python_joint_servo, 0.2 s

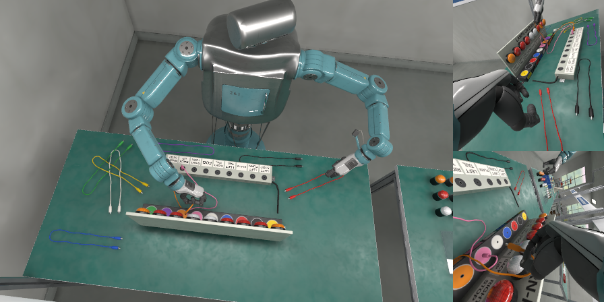R joints 71 39 -63 82 89 -58 -69, 591 -156 208, 45 1 -89, -5 100 -1, 0, tips 19 40 106, 19 54 108, 7 44 70. L joints -9 70 17 105 103 -72 -30, 371 397 189, -17 -20 -96, -77 64 0, 10, tips 17 -29 106, 17 -65 108, 6 -44 74. Torso joints 353. Base. Camera 841 -40 1293, -42 -1 -91, -10 99 3
right.servo_j([1.239, 0.679, -1.099, 1.438, 1.560, -1.017, -1.201])
right.gripper.move(0.000)
right.move_thumb(0.019, 0.040, 0.106)
right.move_index(0.019, 0.054, 0.108)
right.move_middle(0.007, 0.044, 0.070)
left.servo_j([-0.162, 1.214, 0.299, 1.826, 1.795, -1.257, -0.529])
left.gripper.move(0.010)
left.move_thumb(0.017, -0.029, 0.106)
left.move_index(0.017, -0.065, 0.108)
left.move_middle(0.006, -0.044, 0.074)
torso.move(0.353)
base.move(0.000, 0.000, 0.000)

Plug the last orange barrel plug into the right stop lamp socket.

right.servo_j([1.101, 0.804, -1.011, 1.500, 1.593, -0.834, -1.498])
right.move_thumb(0.018, 0.043, 0.105)
right.move_index(0.020, 0.050, 0.105)
left.servo_j([-0.161, 1.215, 0.297, 1.826, 1.794, -1.256, -0.529])
left.move_thumb(0.018, -0.029, 0.107)
